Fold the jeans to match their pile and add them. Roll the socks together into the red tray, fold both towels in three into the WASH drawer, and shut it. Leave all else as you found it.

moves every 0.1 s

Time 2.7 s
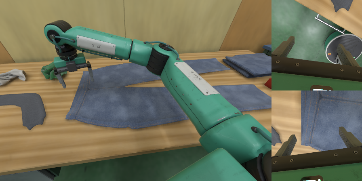C540 R435584361500600500590500544110e526550355 L348579259500600500590500543110e356535167 E475540

R501480500e498482500 L501480499e500478502
R501478500e498480500 L501479500e500477501
R502480500e499480500 L502479499e500478501
R502478499e499480500 L502478499e500478501
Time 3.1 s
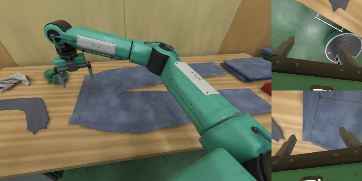C540 R435584361500600500590500544110e526550355 L348579260500600500590500543110e356535167 E475540

R501479499e498480499 L501479499e500478501
R501479499e498481499 L501479499e500478502
R501480500e498482499 L501480499e500479501
R501482500e498483500 L502481499e500480501
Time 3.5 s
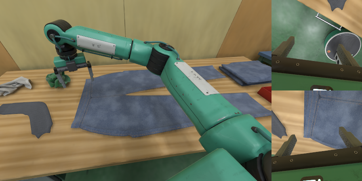C540 R435584361500600500590500544110e526550355 L348579259500600500590500543110e356535167 E475540

R501481499e498482500 L502481499e500479501
R502479499e498480500 L501478499e500477502
R502477499e498479500 L501477499e500477502
R502479500e498480500 L502479499e500478502
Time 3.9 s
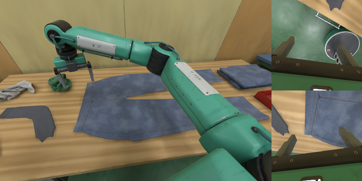C540 R435584361500600500590500544110e526550355 L348579259500600500590500543110e356536167 E475540

R501480500e498481499 L502480499e500478502
R501480500e498481499 L501480499e500478502
R501480499e498482500 L501479499e500479502
R502480499e498482500 L501479499e500479502
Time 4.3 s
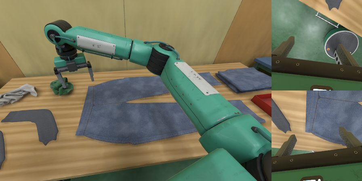C540 R435584361500600500590500544110e526549355 L348579259500600500590500543110e356535167 E475540

R502480499e498482500 L502480499e500479502
R502479499e498481499 L502480499e500478502
R501480499e498481499 L502480499e500479501
R501480500e498482499 L501480499e500479502
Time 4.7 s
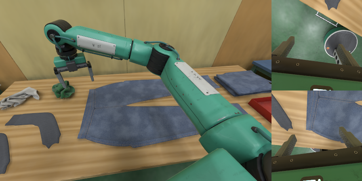C540 R435584361500600500590500544110e526550355 L348579259500600500590500543110e356535167 E475540

R501481500e498482500 L501481499e500479502
R502481499e498482500 L501480499e500478502
R502480499e498481500 L502479499e500478501
R502478499e498480499 L502478499e500477501
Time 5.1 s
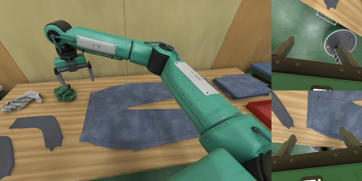C540 R435584361500600500590500544110e526549355 L348579259500600500590500543110e356534167 E475540

R502479500e498480499 L502479499e500478502
R501481500e498482499 L501481499e500479502
R501483500e498484500 L501483499e499481501
R501485499e498484500 L502485499e499482501
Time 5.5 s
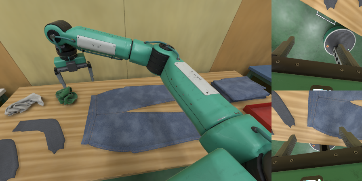C540 R435584361500600500590500544110e526551355 L348580259500600500590500543110e356536167 E475540

R502489499e499488500 L502489499e499486501
R502494499 L502493499e500490501
hold
hold
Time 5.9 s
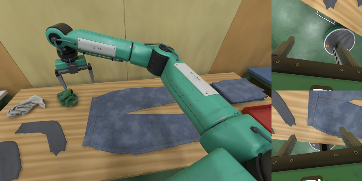C540 R435586361500600500590500544110e526552355 L348581259500600500590500543110e356537167 E475540

hold
hold
E493500
E471502
E439504
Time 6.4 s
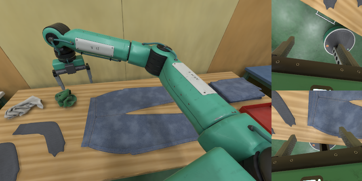C540 R431586359500600500589500546110e522551355 L347581255500600500589500545110e358537162 E473540

E411506
E399507
E409506
L502499499 E438504
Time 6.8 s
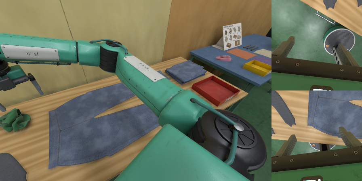C541 R393586329500600500569500573110e481551355 L347580203500600500570500572110e387536119 E454541

hold
hold
hold
hold
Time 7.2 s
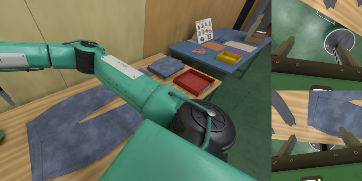C541 R378585310500600500556500583110e460551350 L354580179500600500557500582110e407536102 E445542

hold
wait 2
B501494496
B503484490
B505471482
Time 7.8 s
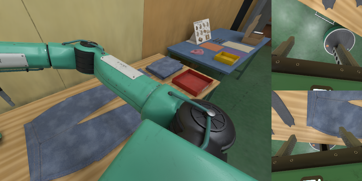C541 R378585310500600500556500583110e462551353 L354581179500600501557499582110e407536105 E445542

B507459474
B508449467
B509442463
B510437460
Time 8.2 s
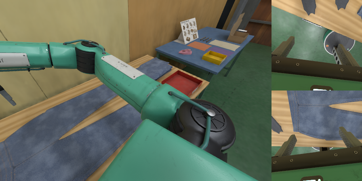C541 R379585311500600500556500583110e461551351 L354580179500600500557500582110e407535103 E445542

B510435459
B510435458
B510438460
B509444463
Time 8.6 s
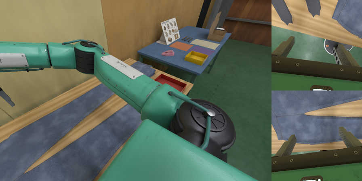C541 R378585310500600500556500583110e464551354 L354580179500600500557500582110e406536107 E445542

B507453469
B506463476
B505475484
B503487492
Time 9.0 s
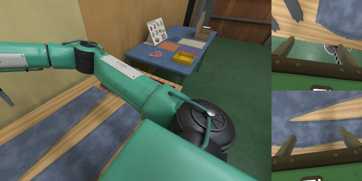C542 R378585309500600499556501583110e460551349 L354580178500600500557500582110e406536101 E445542

hold
hold
hold
hold
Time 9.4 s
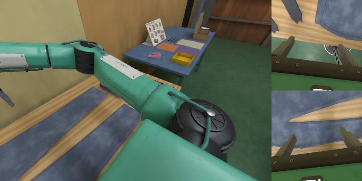C541 R378585310500600500556500583110e461551351 L354581178500600500557500582110e407537103 E445542

hold
hold
hold
hold
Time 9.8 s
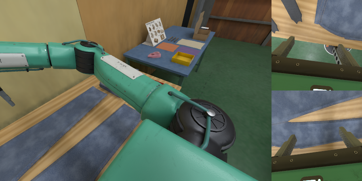C541 R378585310500600500556500583110e460551350 L354580178500600500557500582110e407536102 E445542

hold
hold
R511502510501500501500e511492510
R520505520502501503500e522491521
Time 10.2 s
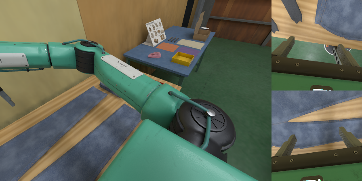C541 R379586311499600500556500583110e462550352 L354581179500600500557500582110e407536103 E445542

R530507530503501504500
R534510535504501504500
R536511538504502504500
R536510536504502504500
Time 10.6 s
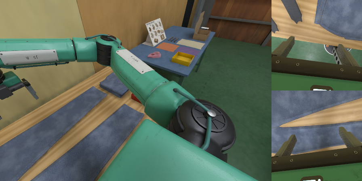C541 R390589323494600505557499582110e477550365 L354580179500600500557500582110e407536102 E445542

R536510536504501504500
R537510537504501504500
R537510537504502505500
R537510538504502505500
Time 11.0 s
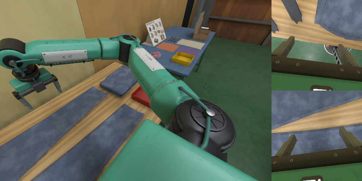C541 R406594341486598512560499580110e497553376 L354580178500600500557500582110e407536102 E445542

R536511537504502504500
R536511538505502504500
R536510537505501504500
R537510537504501505500
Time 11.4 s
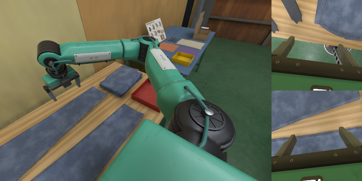C541 R421599356480596519562497579110e517557382 L353580178500600500557500582110e406536102 E445542

R537510537504501505500
R537510538504502504500
R537510538504502504500
R536510537505502504500
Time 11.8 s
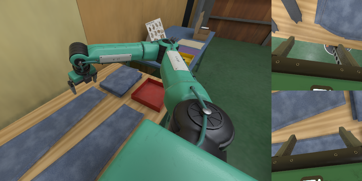C541 R435604372474594524564497577110e539560384 L353580178500600500557500582110e406536102 E445542

R536510536505501505500
R536510536504501505500
R537510537504502505500
R536510537504502504500
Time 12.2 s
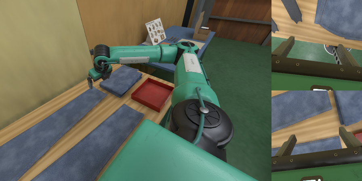C541 R448608386469590530565497576110e560562380 L353580178500600500557500582110e406536102 E445542

R536510537504502504500
R536510537505502505500
R537510537505502505500
R537509537505501505500
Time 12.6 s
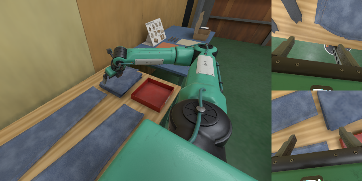C541 R464613404463585537567497574110e577562374 L353580178500600500557500582110e406536102 E445542

R536509536504501504500
R536509536504502504500
R536510536504502505500
R536510535505502505500
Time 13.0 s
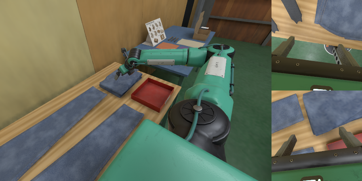C541 R479617420458580543569497572110e589560367 L353580178500600500557500582110e406536102 E445542

R534508533505502504500
R530507529504501504500
R524506524503501503500e509499494
R518504517502501502500e505501497
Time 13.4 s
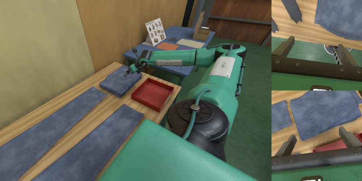C541 R491621433455575548571497571110e595558363 L353580178500600500557500582110e406536102 E445542

R510501509e503502498
hold
hold
hold
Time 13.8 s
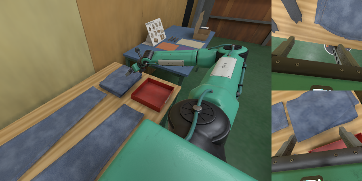C541 R493621435454574549571497570110e596558362 L353580178500600500557500582110e406536102 E445542

hold
hold
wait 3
R502499496 L501500500502504500500
R503499494499502500500 L501501502503509500500
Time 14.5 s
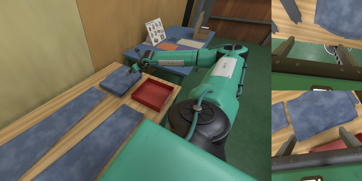C541 R494621434455575549571497570110e597558362 L353580179500600502560499580110e406537102 E445542

R504500491499503500500 L501501503505513499500
R504501490499503499500 L501501503506516499500
R505501490498503499500 L500501503507517499500
R505501490498504499500 L500502504507517499500
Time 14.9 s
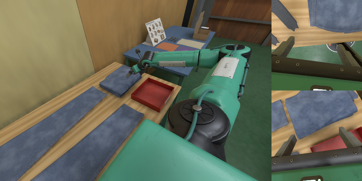C541 R495622431458576549574498567110e598557361 L353581181503599510577491564110e405543101 E445542

R505501489498504499500 L501502504506517499500
R505501489499503499500 L502501504506517499500
R505501490499503499500 L502500504507516499500
R505501490498503499500 L502501504507516499500
